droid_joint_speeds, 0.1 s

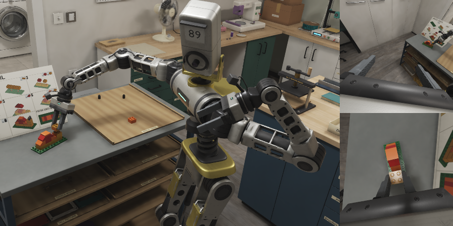R joints 92 58 -110 72 -72 50 -28, 568 -372 80, 34 23 -91, 58 -82 0, 31. L joints 101 132 -35 132 -40 80 -10, 202 344 453, 80 -30 -52, -42 -90 -13, 110. Torso joints 464. Base. Camera 663 1190 985, -34 -81 -47, -93 35 7

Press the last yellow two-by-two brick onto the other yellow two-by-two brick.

[-0.06, -0.01, 0.00, -0.02, 0.00, -0.05, -0.02, 0.99, 0.01, 0.00, 0.00, 0.00, 0.00, 0.00, 0.00, 0.00, 0.000, 0.000, 0.000, 0.00]
